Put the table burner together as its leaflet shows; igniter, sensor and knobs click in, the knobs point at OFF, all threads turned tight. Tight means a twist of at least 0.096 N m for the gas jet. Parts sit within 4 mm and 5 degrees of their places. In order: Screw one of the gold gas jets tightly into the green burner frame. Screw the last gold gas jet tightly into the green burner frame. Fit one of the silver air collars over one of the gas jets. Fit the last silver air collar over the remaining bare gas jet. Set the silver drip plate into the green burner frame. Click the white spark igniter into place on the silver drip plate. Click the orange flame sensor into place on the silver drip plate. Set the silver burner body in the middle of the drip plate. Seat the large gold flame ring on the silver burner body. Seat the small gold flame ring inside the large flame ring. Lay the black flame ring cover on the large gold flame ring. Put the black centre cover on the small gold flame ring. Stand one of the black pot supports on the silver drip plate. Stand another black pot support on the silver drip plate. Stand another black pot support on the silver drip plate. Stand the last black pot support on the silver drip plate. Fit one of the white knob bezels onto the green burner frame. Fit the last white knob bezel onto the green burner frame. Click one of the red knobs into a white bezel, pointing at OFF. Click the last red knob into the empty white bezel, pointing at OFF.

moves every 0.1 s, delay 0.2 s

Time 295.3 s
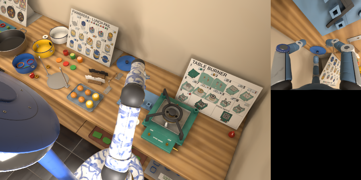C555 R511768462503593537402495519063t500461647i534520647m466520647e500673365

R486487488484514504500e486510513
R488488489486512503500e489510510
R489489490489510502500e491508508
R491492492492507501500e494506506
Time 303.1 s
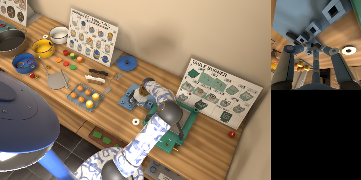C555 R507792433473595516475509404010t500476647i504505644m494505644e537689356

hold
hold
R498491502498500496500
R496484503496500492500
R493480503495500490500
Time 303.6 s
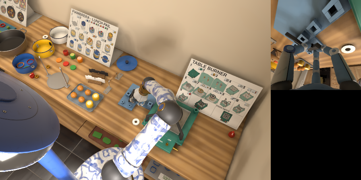C555 R507791432473595516475509404010t500476646i504506644m494505644e537688355

R491481500494500489500
R486482495492500487500
R481484489492501486500
R475489484495501490500
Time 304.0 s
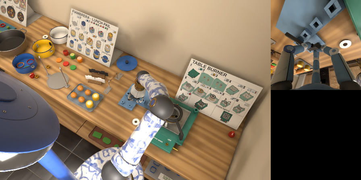C555 R505784433485599509476505403010t500476646i504506644m494505644e527682359

R472495480497501495500
R470499479499501498500
R469501479500502499500
R469501478500502500500
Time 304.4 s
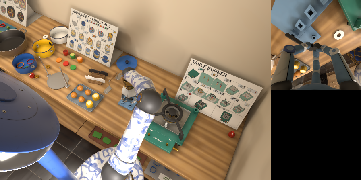C555 R496780427499600501475501403010t500476646i504506644m494505644e516675360

R470500478
R470500479500502501500
R469500479
R470500479500502500500
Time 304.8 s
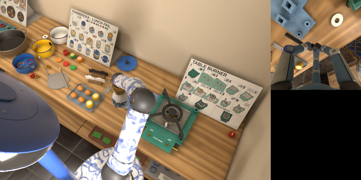C555 R483781418500600501473501404010t500476646i504506644m494505644e509670358

R472501480
R479505485500501501500
R486509490500501501500
R494512495
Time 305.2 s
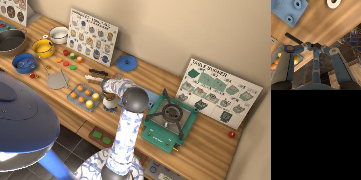C555 R470781410501600501470501404010t500476646i504506644m494505644e503666356

R498512498
R500508500
hold
hold
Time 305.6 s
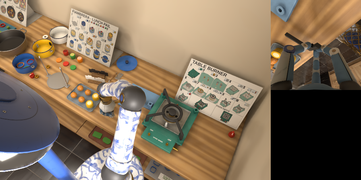C555 R466786407500600500470500405010t500476646i504506644m494505644e501668358

hold
hold
R501499499498500492500
R502499498496499484500
R502499498495499479500
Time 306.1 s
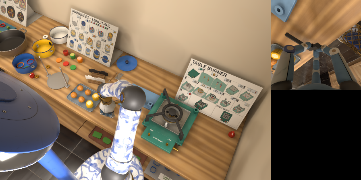C555 R467787407500600500470500405010t500476646i504506644m494505644e501668359

R503500497494499478500
R503500496494499477500
R503500496493499477500
R503500496493499476500
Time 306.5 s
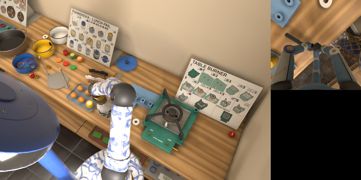C555 R469787406525596492471500404010t500476646i504506644m494505644e490671365

R504501496493499476500
R504501496493499476500t500521490
R503501497493499477500
R501503498492499477500
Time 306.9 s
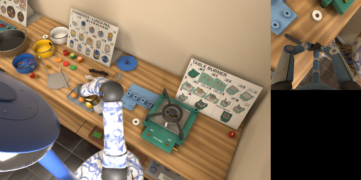C555 R471787404555582483472499404010t500476646i504506644m494505644e478679373

R500506499492499478500
R499507500492500480500
R499506500494500484500
R499506500496500490500
